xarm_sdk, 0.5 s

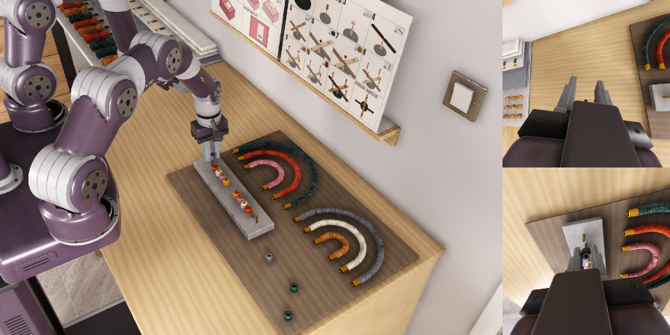R 461 90 80, 0 0 -100, 100 1 0, 18. L 483 300 202, 67 18 -72, -18 -90 -39, 36. Base. Camera 36 -864 973, 37 64 -67, 86 -50 0
right.set_servo_cartesian([460.7, 89.7, 79.7, 179.9, 0.2, 90.4])
right.set_gripper_position(163)
left.set_servo_cartesian([482.9, 300.0, 202.4, -151.3, -35.1, -28.9])
left.set_gripper_position(323)
base.move(0.0, 0.0, 0.0)

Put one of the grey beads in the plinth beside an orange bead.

right.set_servo_cartesian([460.4, 89.3, 49.2, 179.8, 0.1, 90.4])
right.set_gripper_position(109)
left.set_servo_cartesian([482.7, 300.1, 202.5, -151.2, -35.1, -29.0])
base.move(0.1, 0.1, 0.0)
